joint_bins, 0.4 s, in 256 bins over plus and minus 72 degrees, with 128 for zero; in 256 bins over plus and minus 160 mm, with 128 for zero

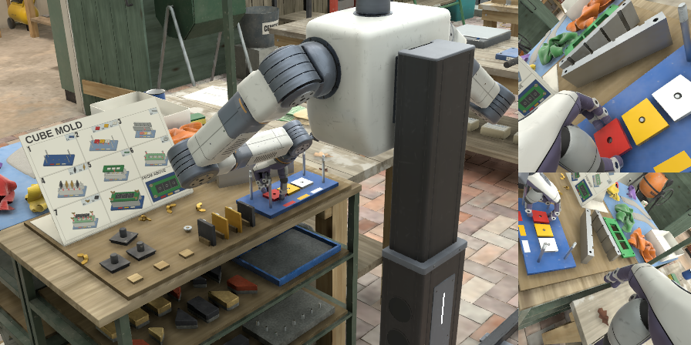R joints -14 48 26 121 76 -83 -31, 396 -377 204, 0 0 -100, 74 67 0, 96, tips 15 -11 123, 23 106 124, 6 106 125, -10 40 66, -21 39 59. L joints 47 16 -95 107 8 -90 95, 411 -31 43, 0 0 -100, -100 -1 0, 44, tips 15 -16 125, 24 -75 126, 6 -74 126, -10 -43 56, -22 -42 51. Torso joints 818. Base. Camera -837 1092 861, 69 -59 -41, -67 -75 -4

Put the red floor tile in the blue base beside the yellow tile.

131 129 125 129 126 129 132 223 128 141 129 128 117 129 128 119 128 128 128 128 128 128 128 128 128 128 128 128 128 128 78 127 132 129 128 126 128 128 126 128 128 128 128 128 128 128 128 128 128 128
